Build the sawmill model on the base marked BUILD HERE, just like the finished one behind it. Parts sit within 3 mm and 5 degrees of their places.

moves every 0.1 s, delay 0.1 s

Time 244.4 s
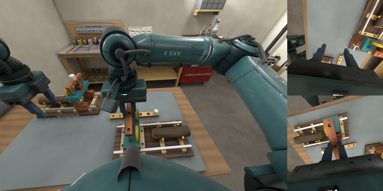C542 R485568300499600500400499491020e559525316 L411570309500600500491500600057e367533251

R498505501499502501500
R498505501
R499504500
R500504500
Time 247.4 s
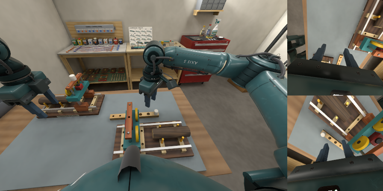C542 R508583329499600500456499410043e582537313 L411570309500600500491500600057e367533250

R519535523501468500500
R515537518501472500500
R511538513500475500500
R506533508500481500500
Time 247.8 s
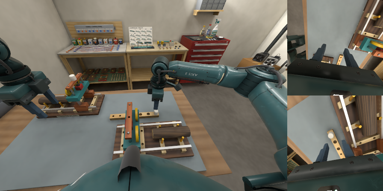C542 R515601338499600500501500400043e586545311 L411570309500600500491500600057e367533250

R503527504501487500500
R501520501501493500500
R500513500
R500506500
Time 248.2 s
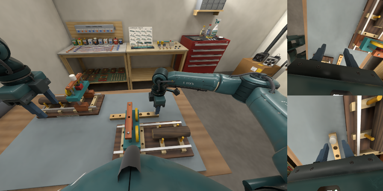C542 R516609339499600501510501401043e587549311 L411570309500600500491500600057e367533250

R500501500
hold
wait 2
R502505504499500500500
R503511507
